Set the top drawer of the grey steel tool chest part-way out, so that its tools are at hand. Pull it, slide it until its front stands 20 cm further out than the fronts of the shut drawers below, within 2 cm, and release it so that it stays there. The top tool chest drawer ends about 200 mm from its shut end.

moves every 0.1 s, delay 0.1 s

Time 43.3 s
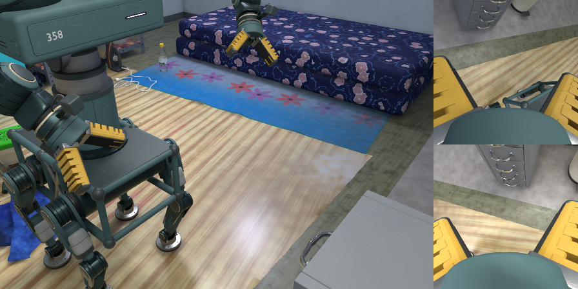C533 R452596383572568486472509404087e367501363 L525588492505564423412466466087e527474544

hold
R500503500 L500503500
R500510500e500510500 L500510500e500510500
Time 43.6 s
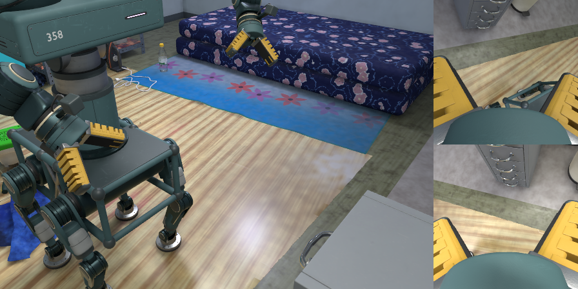C533 R452597383572568486472509404087e367501363 L525589492505564423412466466087e527474544

R500518500e500518500 L500518500e500518500
R500522500e500522500 L500522500e500522500
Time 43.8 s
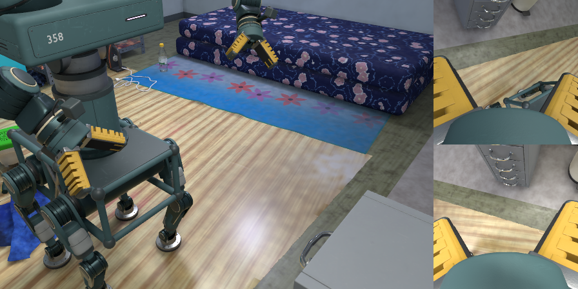C533 R452601384572568486472509404087e367505363 L525593492505564423412466466087e527478544

R500519500e500520500 L500519500e500519500
R500514500e500514500 L500514500e499514500
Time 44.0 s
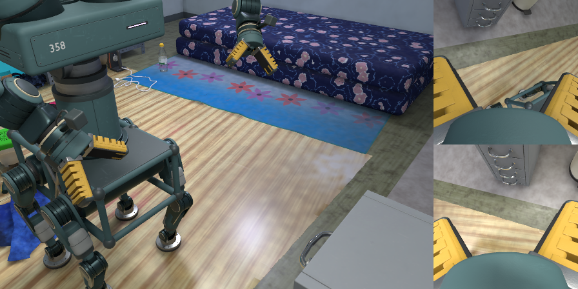C533 R452605384572568486472509404087e367509363 L525597492505564423412466466087e527483544

hold
hold
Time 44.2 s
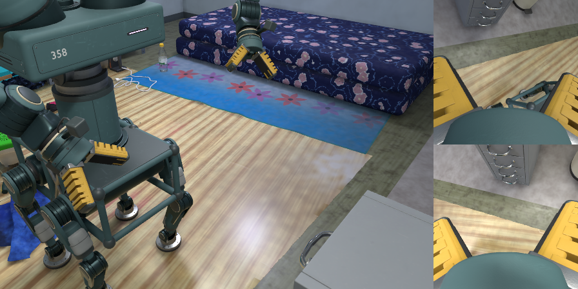C533 R452607383572568486472509404087e367511363 L525599492505564423412466466087e526484544

hold
hold
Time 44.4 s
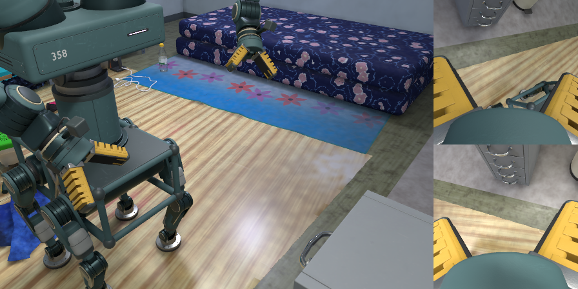C533 R452606383572568486472509404087e367511363 L525598492505564423412466466087e526484544

hold
R509502500496498501496
R519504500492495502487
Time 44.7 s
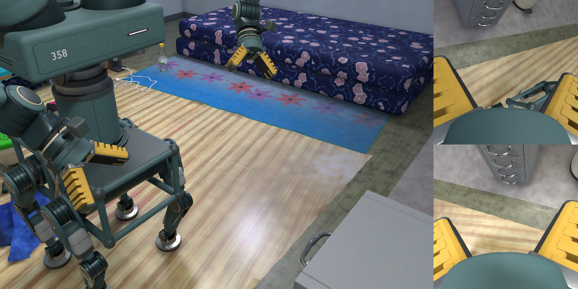C533 R452606383572568486472509404087e369511363 L525598492505564423412466466087e527484544

R531506501488492503500
R537508501486490504479
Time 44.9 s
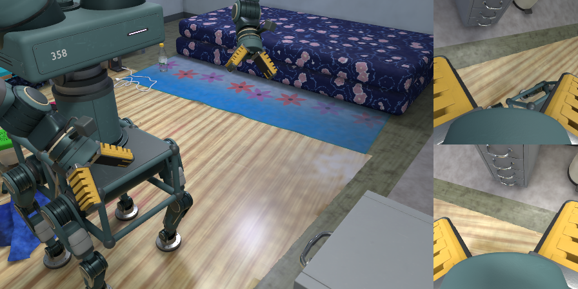C533 R458607383572568484477502403087e377511362 L525598492505564423412466466087e527484544

R540509500484489504500
R540509500484490504489
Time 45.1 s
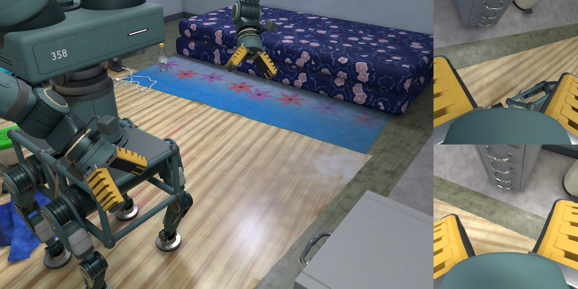C533 R466609384571568482485490402067e389512362 L525598492505564423412466466087e527484544

R541508500484490504500
R541508500484489504490
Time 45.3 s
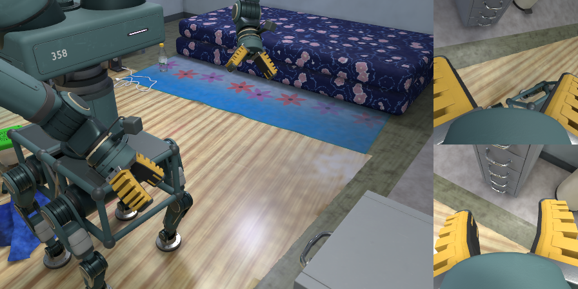C533 R475611384571568479492478403060e400512363 L525598492505564423412466466087e527484544

R541509500484489504500e552500513
R539510499484490504490e551501516
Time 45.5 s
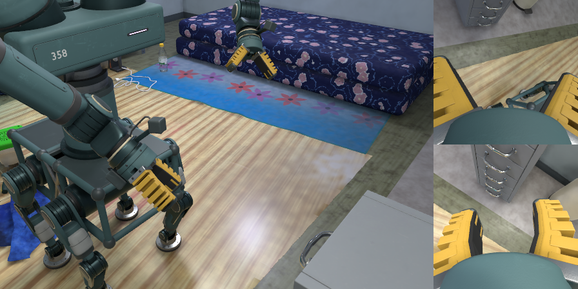C533 R483613384571567477501467406051e411512365 L525598492506564423412466466087e527484544

R540510499484490504500
R540510499484490504490
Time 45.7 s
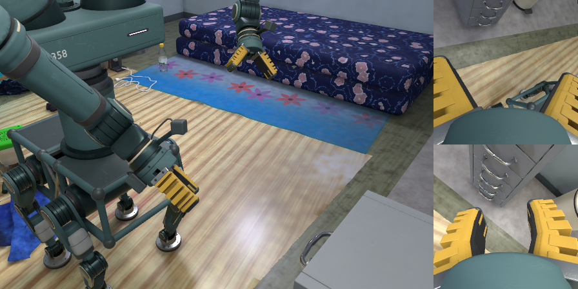C533 R492615383570566475509456410043e421513369 L525598492505564423412466466087e527484544

R540511499484489504500
R540511498484489504491
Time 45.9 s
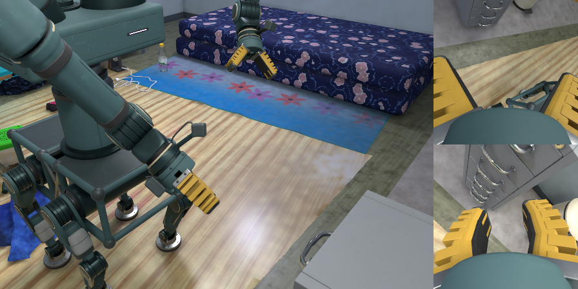C533 R500617383571565473517447417034e430514374 L525598492505564423412466466087e527484544

R540511498484489504500
R539512497484490504500
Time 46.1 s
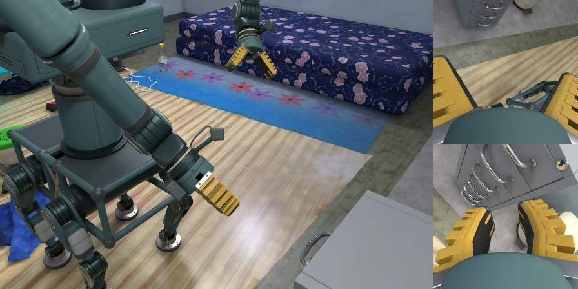C533 R509620383571564471525438426027e438516379 L525598492506564423412466466087e527484544

R539513496484490504500
R537514496484490504500
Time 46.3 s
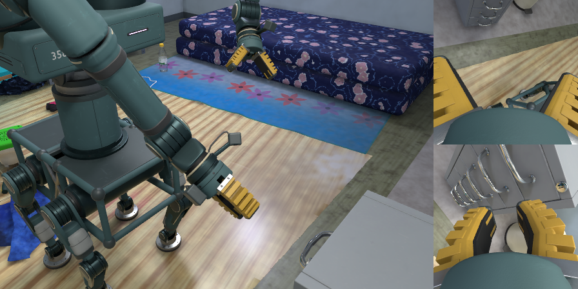C533 R517623382572562469532431436027e445519385 L525598492505564423412466466087e527484544

R532514495485491504500
R528514494487492504500
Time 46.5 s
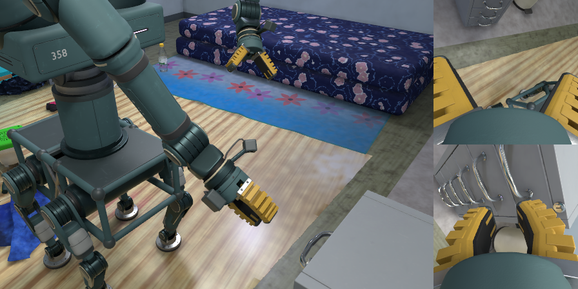C533 R525626381572561467539425447027e450523390 L525598492506564423412466466087e527484544

R520511494491493503500
R515509495493495502500
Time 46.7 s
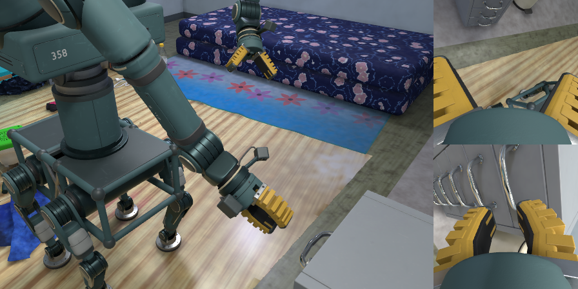C533 R531628380572560466544422456027e453527394 L525598492505564423412466466087e527484544

R508505497
hold
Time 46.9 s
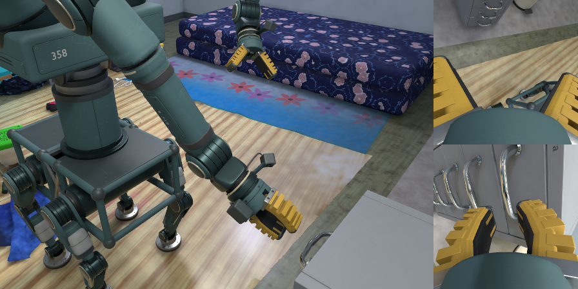C533 R533630379573559466546420461027e454529396 L525598492505564423412466466087e527484544

R499500499
hold
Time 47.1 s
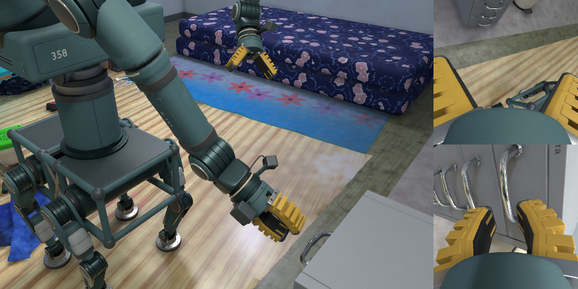C533 R534630379573559465546420461027e454529396 L525598492505564423412466466087e527484544

hold
hold
